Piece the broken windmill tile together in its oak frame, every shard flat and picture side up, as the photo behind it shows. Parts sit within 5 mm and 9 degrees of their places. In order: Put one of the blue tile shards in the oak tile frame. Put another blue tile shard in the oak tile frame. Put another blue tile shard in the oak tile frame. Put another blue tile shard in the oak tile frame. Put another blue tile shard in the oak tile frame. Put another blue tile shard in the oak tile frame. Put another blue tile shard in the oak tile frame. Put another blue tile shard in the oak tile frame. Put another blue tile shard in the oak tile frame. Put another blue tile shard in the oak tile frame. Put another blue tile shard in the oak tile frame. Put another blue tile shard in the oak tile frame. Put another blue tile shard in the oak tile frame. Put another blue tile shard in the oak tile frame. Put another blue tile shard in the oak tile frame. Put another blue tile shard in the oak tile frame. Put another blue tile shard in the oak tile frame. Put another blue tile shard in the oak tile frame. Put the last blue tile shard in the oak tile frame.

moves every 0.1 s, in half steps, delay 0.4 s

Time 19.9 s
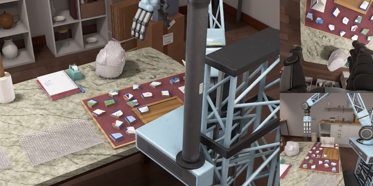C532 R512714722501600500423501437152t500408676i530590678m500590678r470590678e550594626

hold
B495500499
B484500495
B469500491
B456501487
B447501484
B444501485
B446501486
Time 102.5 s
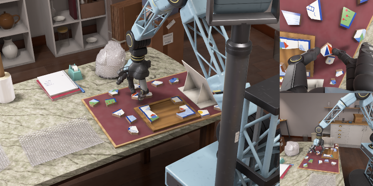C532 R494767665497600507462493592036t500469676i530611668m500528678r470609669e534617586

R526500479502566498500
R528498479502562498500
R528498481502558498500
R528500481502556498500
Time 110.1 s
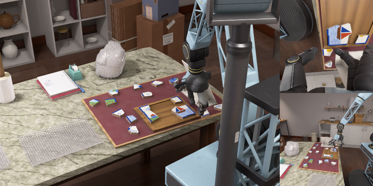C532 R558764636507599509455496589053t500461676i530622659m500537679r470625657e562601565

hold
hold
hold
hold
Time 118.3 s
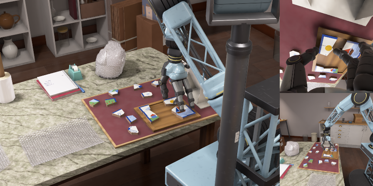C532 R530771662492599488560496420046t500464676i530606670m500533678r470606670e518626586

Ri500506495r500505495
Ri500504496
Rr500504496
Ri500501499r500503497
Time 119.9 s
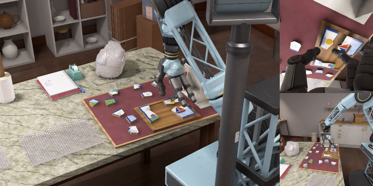C532 R524765658496599489576496435035t500469675i530621660m500527677r470622659e519621577

R425500446508426501500e523478472
R425502446506430501500e520484480
R429504449506432503500
R444504460504444504500
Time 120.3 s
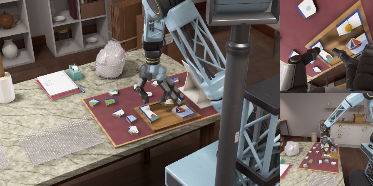C532 R506765646503600493599496488038t500468676i530621660m500529678r470621660e522615568

R459504472502462504500e508494499
R479504486502480502500e510496505
hold
hold
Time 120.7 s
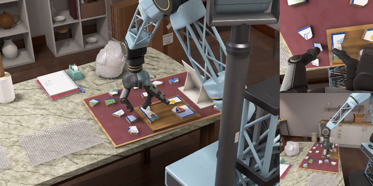C532 R490765635504600500592496540038t500468676i530621660m500529678r470622660e524613564

hold
hold
hold
R500500500
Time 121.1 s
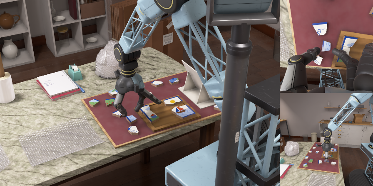C532 R486766633503600502585497552038t500468676i530621660m500529678r470622660e525612564

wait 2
R500514500
R502528502
R502534502
R500530500
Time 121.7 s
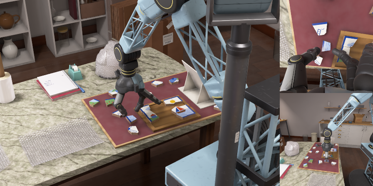C532 R486766633502600502586497551038t500468676i530621660m500529678r470622660e525612564

R500522498
R500514500
R500506500
R500502500
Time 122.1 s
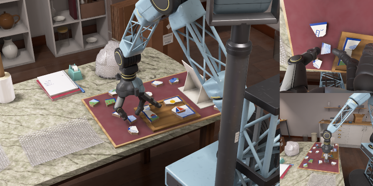C532 R486772633503600502586497551038t500468676i530621660m500529678r470622660e522615567

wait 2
Rt500504500i500503497m500497500r500503497
Rt500506500m500495500
hold
Rt500506500i500504496m500495500
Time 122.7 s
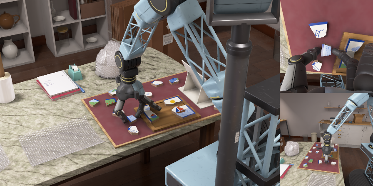C532 R486774633502600502586497552037t500469676i530621660m500529678r470622660e521616568

Rt500503500m500499500
Rt500504499i500503497m500496499r500503498
Rt500505498i500499500m500494498r500499501
Rt500506498i500498502m500493498r500496503
R502498500i500497502r500494505
R502492500i500499501r500494504
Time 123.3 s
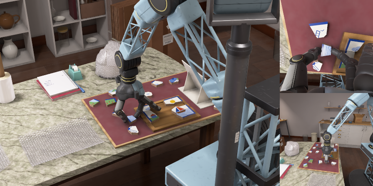C532 R486774633502600501586498552030t500472677i530620661m500525678r470621660e521616568

R500480500r500494504
R500466500i500501499r500495504
R508464501500492500500r500493505
R522478498500478500500
